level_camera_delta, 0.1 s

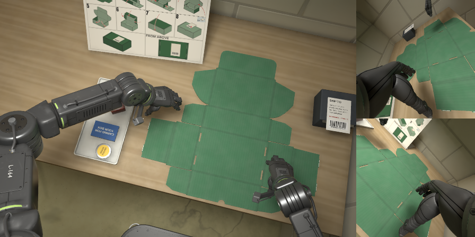R 269 1084 180, -1 100 -9, 9 9 99, 81, tips 13 -10 103, 18 89 104, 3 90 105, -11 90 102, -24 88 86. L -45 1083 390, -8 100 -2, -96 -8 -25, 81, tips 13 10 103, 18 -89 104, 3 -89 105, -11 -90 102, -24 -88 86. Base. Camera 2043, 0 95 32, 100 0 0

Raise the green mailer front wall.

R499499499500500500500 L499499499500500500500 B493514452
